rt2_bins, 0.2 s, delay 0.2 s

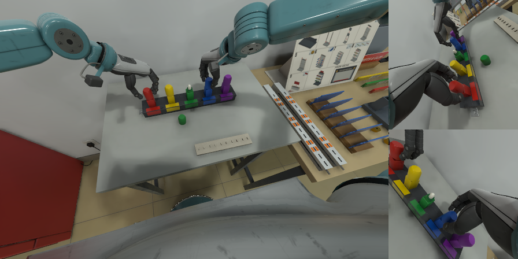R 552 -166 95, -1 0 -100, 97 23 -1, 33, tips 15 23 125, 24 71 125, 6 71 125. L 552 62 96, 0 1 -100, -39 92 1, 34, tips 15 -22 124, 24 -71 126, 6 -71 126. Base. Camera 185 -16 423, 48 -12 -87, -25 -97 0

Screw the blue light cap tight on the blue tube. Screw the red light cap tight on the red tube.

0 128 128 128 128 128 181 166 128 128 128 128 128 128 128 128 128 128 128 128 128 128 183 165 128 128 128 128 128 128 128 128 128 128 128 128
